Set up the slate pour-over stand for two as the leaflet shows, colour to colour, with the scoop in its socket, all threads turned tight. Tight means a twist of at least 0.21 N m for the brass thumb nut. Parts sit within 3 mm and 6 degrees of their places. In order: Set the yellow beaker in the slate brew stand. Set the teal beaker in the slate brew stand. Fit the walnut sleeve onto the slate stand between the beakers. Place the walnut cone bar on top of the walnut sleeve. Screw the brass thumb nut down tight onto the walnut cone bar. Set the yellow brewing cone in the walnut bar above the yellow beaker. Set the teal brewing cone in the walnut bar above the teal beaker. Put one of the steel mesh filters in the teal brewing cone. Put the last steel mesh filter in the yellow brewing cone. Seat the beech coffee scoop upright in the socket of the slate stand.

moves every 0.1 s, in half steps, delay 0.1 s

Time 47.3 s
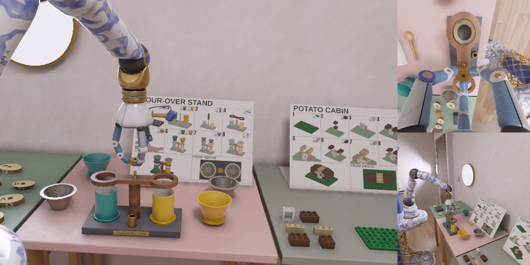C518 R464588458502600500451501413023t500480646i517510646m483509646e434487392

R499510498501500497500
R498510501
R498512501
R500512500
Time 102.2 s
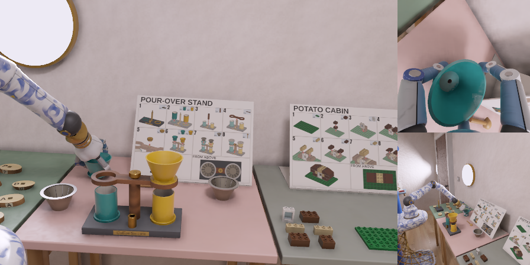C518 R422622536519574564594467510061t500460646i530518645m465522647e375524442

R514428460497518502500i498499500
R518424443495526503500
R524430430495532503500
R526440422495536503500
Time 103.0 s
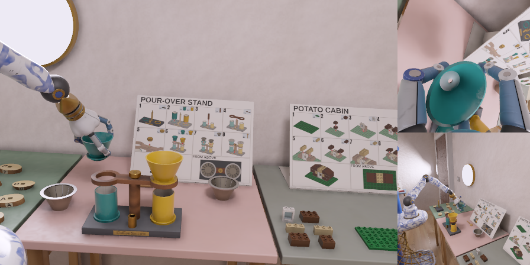C518 R432596509539578548592470473060t500460646i529517645m464522646e358509424

R532458412498544497500
R534462411500544496500e434542478
R534466411500542496500
R533470409499540494500
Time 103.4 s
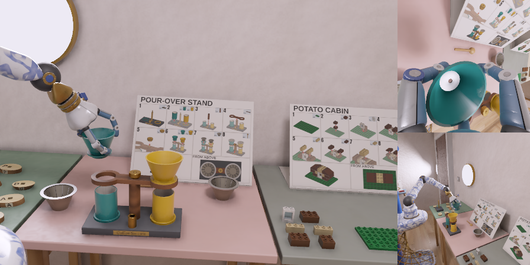C518 R439588490553578534579470447060t500460646i529517645m464521646e345515418

R533474406500538493500i500501500m506491498
R534482408500534493500
R534490411500530493500
R527500427501520495500
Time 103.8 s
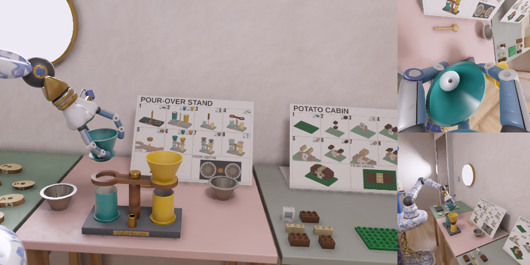C518 R446583470563576520562468428061t500460646i529518645m464521646e339520414

R518510448501510497500i498498499m507493498
R511512471
R505506488i500499500
hold
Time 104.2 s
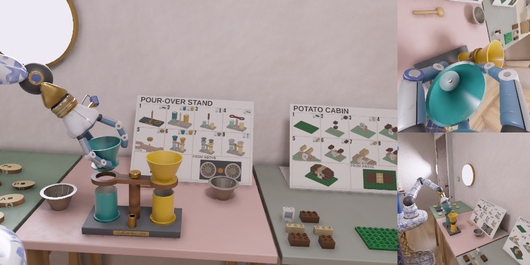C518 R449585460565574516556467424060t500460646i528517645m464521646e339519413

hold
R503504501498502504500
R504508502494502510500
R504510502494500513500
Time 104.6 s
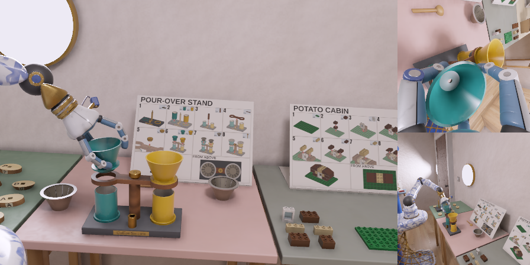C518 R450586460563577514557467424061t500460646i529517645m464521646e340518415

R503508501494500513500
R503514501496500509500
R501522502497500506500e511502515
R500526500i499501500m506492499
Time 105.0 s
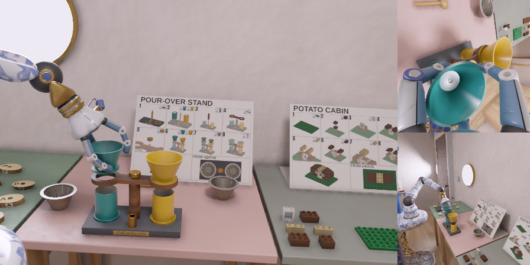C518 R450590460557581511559469426061t500460646i529517645m464521646e344517418

R500524500t500504500m505494499
R502514499t500501500i499500500m502498500
R500504500t500499500i501500500m500501500
Rt500499500i502500500m499501500
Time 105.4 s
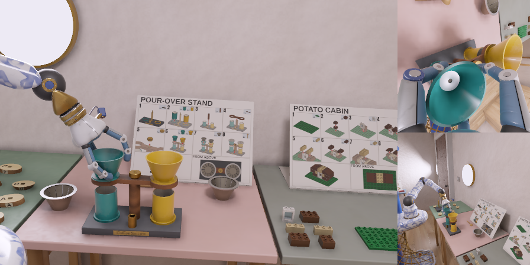C518 R450593460557582511559469426064t500458646i530518645m463523647e345518419

Rt500498500i503501500m498501500
Rt500497500i503501500m497501500
Rt500494500i507504500m495502500
Rt500490500i513507501m492504500
Rt500493500m494503500
Rt500496500i508504501
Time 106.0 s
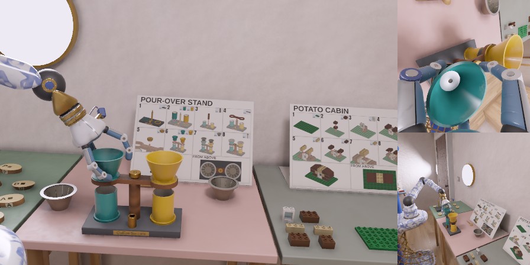C518 R450593460557582511559469426080t500450646i539523646m457525647e345518419

Ri504502500
hold
hold
hold
R481486495
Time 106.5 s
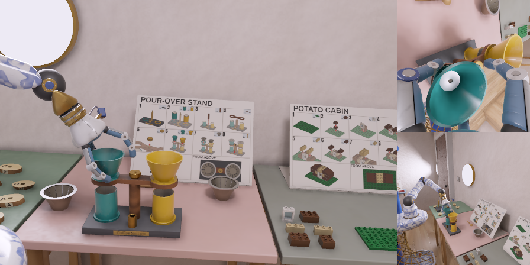C518 R450593460557582511559469426087t500449646i545526647m455526647e345518419

R461472493t500497500i502501500m498501500
R435464503500500507500t500492500i507504500m493504500
R419464520497502515500t500488500i510506500m490506500
R412468535495502524500i509505500
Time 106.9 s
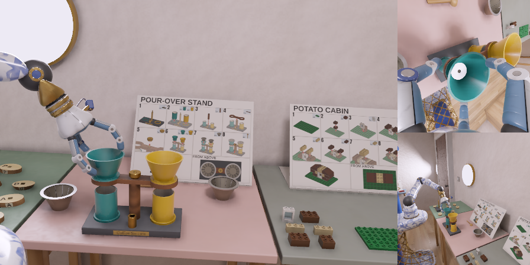C518 R437586461552585511561472426101t500441647i550529647m450530647e338518411

R408476545493504532500i505503500
R407490552493504539500
R410506552494504541500m499500500e531480521
R424538544494504541500e534490534
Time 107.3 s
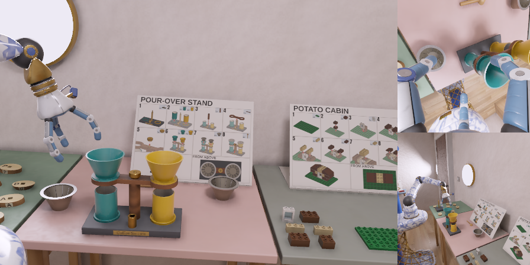C518 R417584471530595505564484425111t500436646i555532647m445532647e341515411

R440568535494504541500e541496546
R463590524494504538500e545502553
R482596513496504533500e544512555
R493582504499502522500e532516544
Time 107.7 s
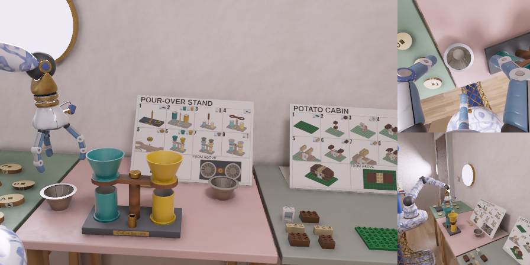C518 R407602477505600500564496423111t500436646i555532647m445532647e348516422

R498558501500500512500e518514527
R500530500
hold
hold
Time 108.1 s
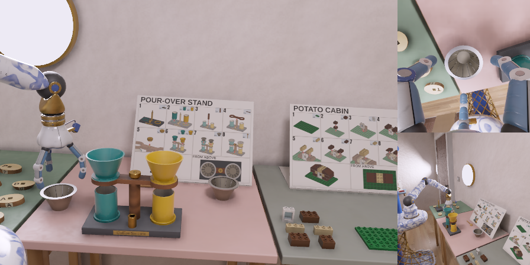C518 R407610477500600500564499423111t500436646i555532647m445532647e351518426

R499500498
R500502500
R500514500501500502500
R500528500
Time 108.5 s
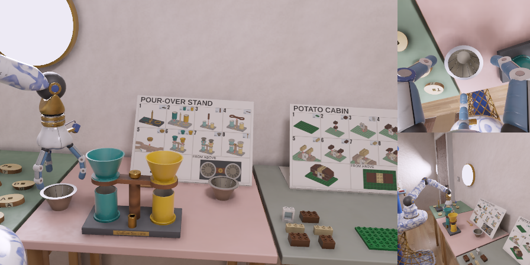C518 R407611477500600500564500423111t500436646i555532647m445532647e351519426

R500536500
R502538499t500504500i498499500m502499500
R502536499t500509500i493496500m507496500
R500528500t500512500i490494500m510494500
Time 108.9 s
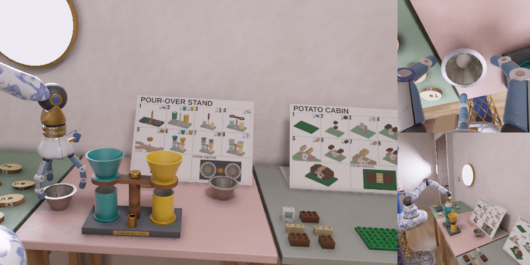C518 R407619477500600500564500423105t500440646i553531647m447531647e352522429

R500514500t500509500i490494500m510494500
R500504500t500506500i490494500m510494500
Rt500495500i497499500m503499500
Rt500499501i493496500m507497500
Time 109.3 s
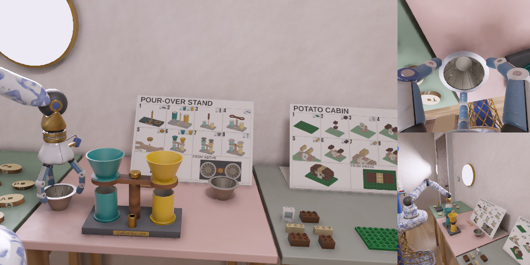C518 R407621477500600500564500423093t500445647i548527647m453527647e352523429

R500496500
R500478500t500502500m507496500e497494495
R502456499m507497500e497484488
R504430500e501470478
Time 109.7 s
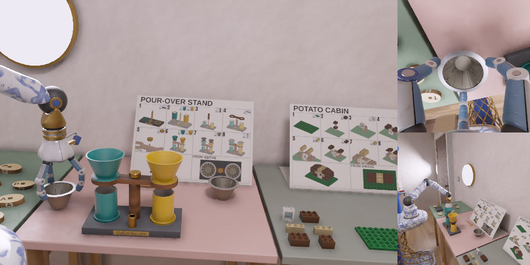C518 R407616477500600500564500423093t500443647i547526647m453526647e351521428

R506410499e504460472
R510400497i493498500e506456471
R515396494e510456473
R522398490e515458475
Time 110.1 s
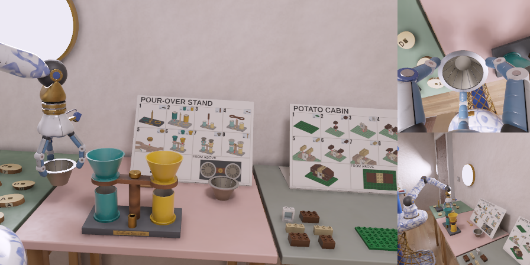C518 R409593476500600501564501423093t500443647i547526647m453526647e352512421

R529400486m507498500e519460477
R538404482e524464481
R546408480499502498500
R555416475
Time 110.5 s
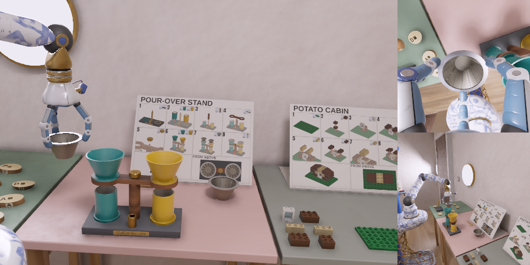C518 R416575472500600501564501423093t500443647i547526647m453526647e357503417

R563424470
R577438465
R583458461
R583490461
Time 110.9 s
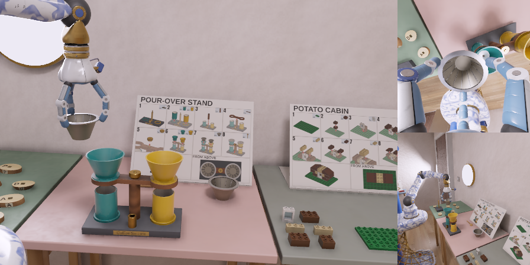C518 R434562464500600501564501423093t500443647i547526647m453526647e367497416

R577518462500502500500
R554534473e525504520
R530534485
R511522496
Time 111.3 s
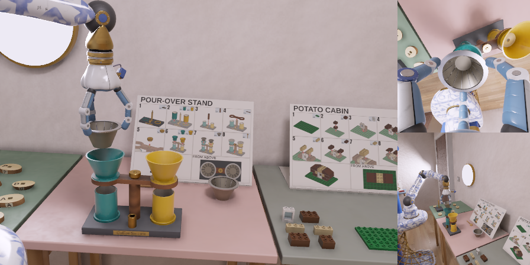C518 R444568459499600501563501422093t500443647i547526647m453526647e374496419

hold
hold
Rm507499500
R500502500
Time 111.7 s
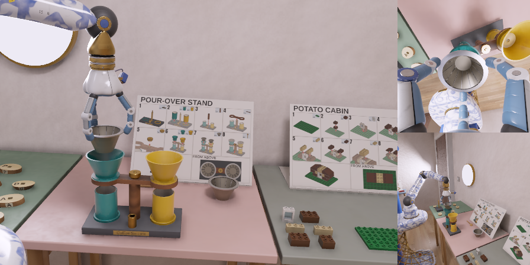C518 R444569459500600501563501422093t500443647i547526647m453526647e374497419

R501512497
R501522497m507498500
R503528498497500499500
R503528498
